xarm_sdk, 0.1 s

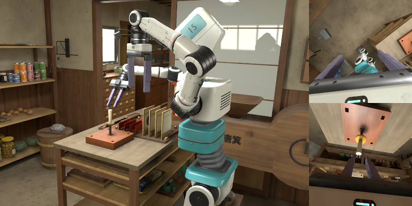R 597 51 227, -3 63 -78, -100 -5 -1, 37. L 180 401 431, 0 -1 -100, 87 -50 0, 128. Base. Camera -406 1291 604, 48 -85 -22, -86 -50 3
right.set_servo_cartesian([596.7, 51.2, 227.4, -179.4, 39.0, -86.8])
right.set_gripper_position(249)
left.set_servo_cartesian([179.5, 400.6, 430.8, 179.9, 0.3, 59.9])
left.set_gripper_position(850)
base.move(0.0, 0.0, 0.0)

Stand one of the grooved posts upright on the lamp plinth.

right.set_servo_cartesian([575.0, 8.6, 242.7, -178.2, 36.1, -81.1])
left.set_servo_cartesian([179.3, 399.7, 431.2, 179.9, 0.2, 59.9])
